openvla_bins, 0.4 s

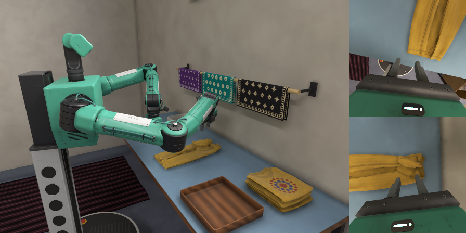R 171 58 1310, -2 69 73, 78 -44 44, 41. L -115 112 1308, 1 95 31, 51 26 -82, 40. Base. Camera 637, -3 -95 -31

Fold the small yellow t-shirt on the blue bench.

126 128 140 120 105 106 94 128 128 128 128 128 128 93 128 128 128
